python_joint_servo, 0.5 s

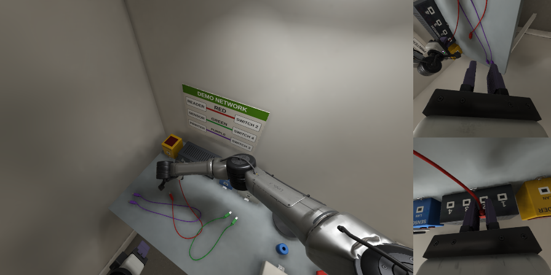R joints 58 14 -83 60 -145 87 -61, 619 -171 99, 20 -47 -86, 92 39 0, 15. L joints 2 30 -32 130 25 -70 55, 391 112 189, 50 -45 -74, 0 85 -52, 25. Torso joints 492. Base. Head -36 50. Camera 222 -46 838, 52 -38 -76, -59 -81 0
right.servo_j([1.006, 0.250, -1.448, 1.039, -2.526, 1.525, -1.067])
right.gripper.move(0.015)
left.servo_j([0.038, 0.520, -0.561, 2.269, 0.437, -1.223, 0.965])
left.gripper.move(0.025)
torso.move(0.492)
base.move(0.000, 0.000, 0.000)
head.move(-0.632, 0.866)

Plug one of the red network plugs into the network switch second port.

right.servo_j([0.978, 0.185, -1.530, 0.786, -2.492, 1.316, -1.109])
right.gripper.move(0.000)
left.servo_j([0.037, 0.521, -0.561, 2.269, 0.437, -1.221, 0.965])
